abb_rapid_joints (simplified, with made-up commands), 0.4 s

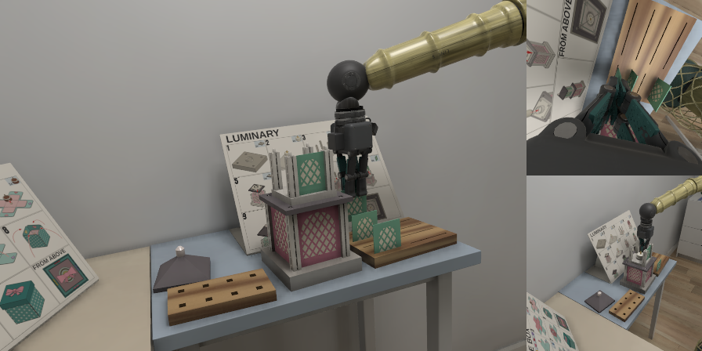R joints 121 35 64 108 112 76 -25, 693 -81 125, 0 0 -100, -100 0 0, 1. Torso joints 496. Camera 30 365 335, 92 -33 -20, -36 -93 -10
MoveAbsJ [120.9,34.7,63.8,108.1,111.9,76.0,-25.3], v10, fine, tool0;
g_MoveTo 0.8;
Set_torso [496.3];

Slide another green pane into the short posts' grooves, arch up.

MoveAbsJ [126.4,34.4,67.1,104.3,118.3,82.8,-28.2], v300, fine, tool0;
g_MoveTo 0.0;
